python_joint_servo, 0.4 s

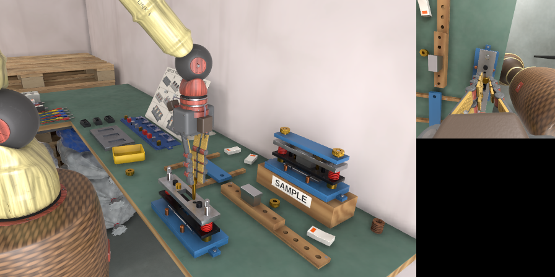R joints 2 -12 41 112 -2 40 61, 425 -21 180, 0 -2 -100, -88 -48 1, 14. Torso joints 301. Base. Camera 248 -696 570, 28 88 -38, 96 -29 2
arm.servo_j([0.039, -0.214, 0.709, 1.948, -0.036, 0.699, 1.062])
arm.gripper.move(0.014)
torso.move(0.301)
base.move(0.000, 0.000, 0.000)

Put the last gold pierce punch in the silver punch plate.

arm.servo_j([-0.015, -0.203, 0.713, 1.938, -0.152, 0.713, 1.204])
arm.gripper.move(0.000)
